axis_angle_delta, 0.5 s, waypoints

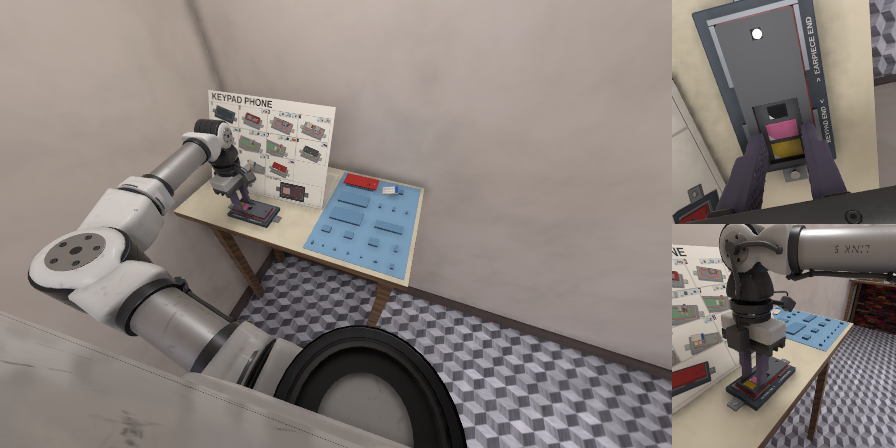R 652 437 36, 0 2 -100, -100 8 0, 29. Camera 244 21 530, 62 17 -77, 27 -96 0

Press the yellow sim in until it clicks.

position: 0.0 0.9 0.5; rotation: -0.96 -0.28 0.00 0.5
